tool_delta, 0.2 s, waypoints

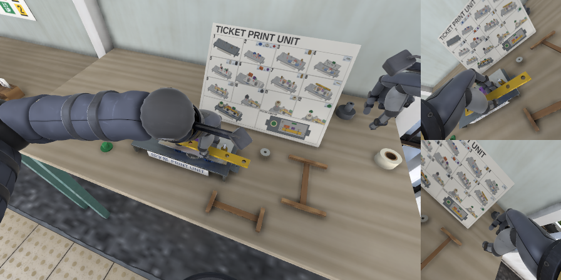R 358 322 331, 0 100 0, 18 0 98, 19, tips 15 23 125, 15 71 126, 6 43 74, -10 41 66, -21 39 60. L -7 389 295, 0 100 0, -38 0 -93, 17, tips 15 -30 124, 23 -62 126, 6 -62 125, -10 -42 56, -22 -42 51. Base. Head 0 50. Camera 1374, -1 77 64, 100 1 0

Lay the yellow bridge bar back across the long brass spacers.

R499500500500499500499t501500500i500500500m500500500r500501500l500500500 L442458492500500501487t502483494i499510497m500508497r501501500l501501501 B500501500 E502498
